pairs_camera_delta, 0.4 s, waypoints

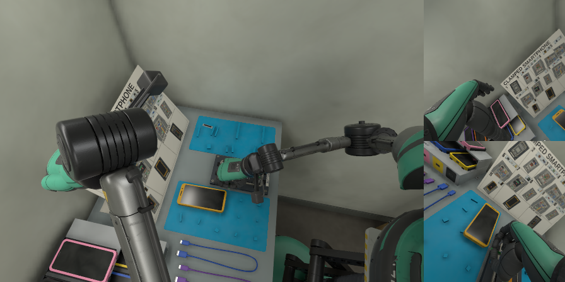R 55 149 769, 5 56 83, -97 -16 17, 0, tips 17 37 106, 19 52 108, 6 45 65, -10 42 58, -22 41 53. L -178 66 394, 1 55 83, 94 29 -20, 96, tips 15 12 123, 21 -106 124, 4 -106 125, -13 -107 122, -28 -104 102. Base. Camera 1617, -1 -55 -84

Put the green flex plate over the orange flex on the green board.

R: position x=+76 y=-32 z=+25 rotation rx=+0.5 ry=-0.7 rz=+3.1 grip=+1 thumb thumb_x=+0 thumb_y=+4 thumb_z=-2 index index_x=+1 index_y=-4 index_z=-2 middle middle_x=+0 middle_y=+0 middle_z=+0 ring ring_x=+0 ring_y=+0 ring_z=+0 little little_x=+0 little_y=+0 little_z=+0 | L: rotation rx=+0.0 ry=+0.0 rz=+0.0 | base forward=+0 left=+0 turn_left=+0.0
